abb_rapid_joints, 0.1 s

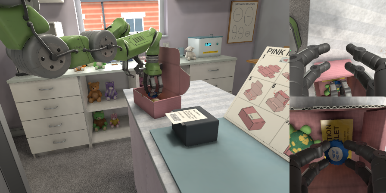R joints -28 20 60 17 43 -119 -22, 554 67 915, -1 5 -100, -1 100 5, 21, tips 18 -20 146, 18 17 145, -18 20 145, -18 -24 146. L joints 9 -13 75 58 60 -139 -134, 539 240 975, 20 -9 -98, 98 0 20, 26, tips 19 21 147, 18 -21 147, -18 -21 147, -18 21 147. Torso joints 731. Base. Camera 167 -678 1208, 39 85 -35, 90 -44 -5
T_ROB_R: MoveAbsJ [-27.9,19.9,59.9,17.4,42.7,-118.6,-22.0], vmax, fine, tool0;
T_ROB_R: g_MoveTo 21.0;
T_ROB_R: Set_thumb [18.4,-19.6,145.6];
T_ROB_R: Set_index [18.4,17.4,144.8];
T_ROB_R: Set_middle [-18.4,19.8,145.0];
T_ROB_R: Set_ring [-18.4,-24.3,146.4];
T_ROB_L: MoveAbsJ [9.0,-13.0,74.5,57.5,60.3,-138.5,-133.6], vmax, fine, tool0;
T_ROB_L: g_MoveTo 25.6;
T_ROB_L: Set_thumb [18.6,20.9,146.5];
T_ROB_L: Set_index [18.4,-20.7,146.6];
T_ROB_L: Set_middle [-18.4,-20.9,146.6];
T_ROB_L: Set_ring [-18.4,20.9,146.6];
Set_torso [731.4];
Set_base [0.0,0.0,0.0];

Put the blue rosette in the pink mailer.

T_ROB_R: MoveAbsJ [-28.0,19.6,56.0,18.8,40.3,-114.0,-24.6], vmax, fine, tool0;
T_ROB_R: g_MoveTo 6.4;
T_ROB_R: Set_thumb [18.0,-14.0,143.6];
T_ROB_R: Set_index [18.4,9.4,141.8];
T_ROB_R: Set_middle [-18.4,9.7,142.2];
T_ROB_R: Set_ring [-18.4,-10.5,142.4];
T_ROB_L: Set_thumb [18.6,20.6,146.5];
T_ROB_L: Set_index [18.4,-21.1,146.7];
T_ROB_L: Set_middle [-18.4,-20.9,147.2];
T_ROB_L: Set_ring [-18.4,21.1,147.0];
Set_base [0.0,0.2,0.0];
